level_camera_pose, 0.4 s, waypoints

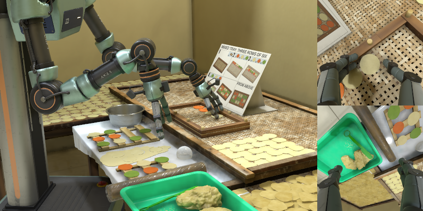R -5 425 1286, 20 98 -2, 11 0 99, 126, tips 0 -75 146, 12 74 147, -12 74 147. L 229 563 1865, 50 86 -4, -27 11 -96, 59, tips 0 39 145, 12 -36 146, -12 -40 147. Base. Camera 653, -1 27 96, 100 5 0
R499606571520598498511500599126t500500500i500500500m500500500 L557641716550586496473511404059t500500500i500500500m500500500 B500500500

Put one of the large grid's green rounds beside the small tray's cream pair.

L556639716550586496473511404063t500502500i500496501
